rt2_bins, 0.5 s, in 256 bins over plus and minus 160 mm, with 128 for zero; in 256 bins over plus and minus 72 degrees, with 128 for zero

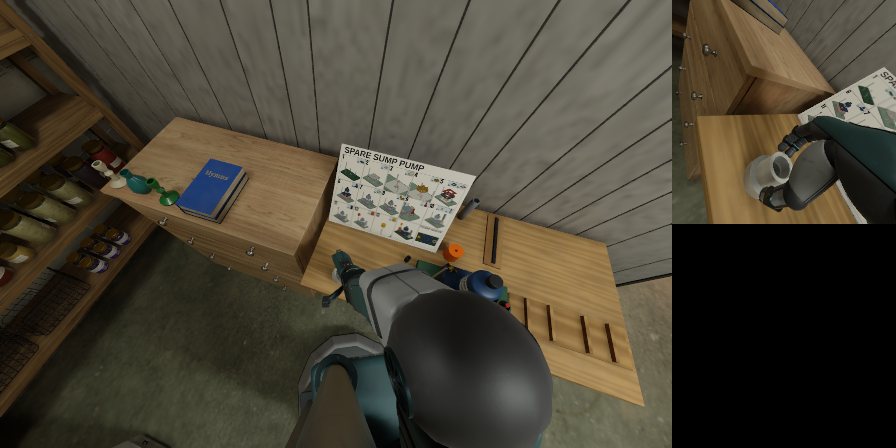R -11 444 905, 0 0 -100, -13 99 0, 55, tips 15 12 124, 24 82 125, 7 83 126. Base. Head 83 62. Camera -52 237 1635, 6 47 -88, 99 -12 0

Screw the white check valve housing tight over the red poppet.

0 128 128 128 128 128 128 155 128 134 128 128 120 128 128 119 128 128 128 128 128 128
